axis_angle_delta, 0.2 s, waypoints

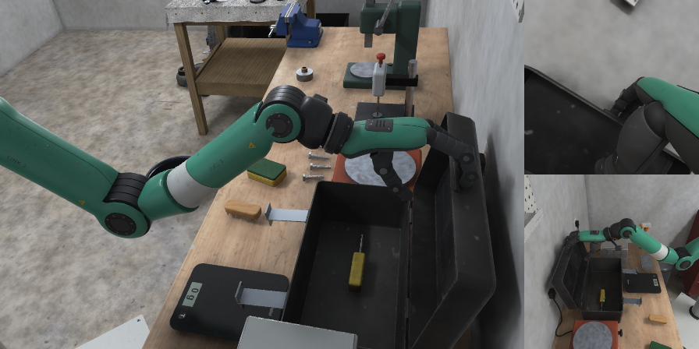R 742 -519 313, 38 -38 -84, 59 -60 54, 78, tips 21 9 153, 29 108 154, 6 108 155. Camera 263 -901 832, 33 70 -64, 86 -50 -10

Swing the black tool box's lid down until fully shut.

position: -5.5 5.0 -0.3; rotation: -0.71 -0.70 0.00 11.0; gripper: 7.5; thumb: 0.0 0.0 0.0; index: 0.0 -0.2 0.0; middle: 0.0 -0.2 0.0
